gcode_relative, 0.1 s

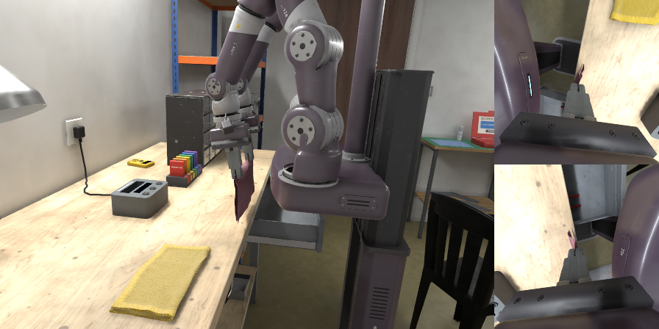R 232 -109 302, -22 1 -98, -98 2 22, 2. L 235 80 303, -20 1 -98, 98 0 -20, 2. Base. Camera 86 906 562, 14 -95 -27, -99 -16 4

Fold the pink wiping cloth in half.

T1 G91 G1 X10.9 Y-1.0 Z-14.3 A0.0 B0.0 C0.0 S0.0
T2 G91 G1 X10.3 Y-1.4 Z-13.8 A0.0 B0.0 C0.0 S0.0
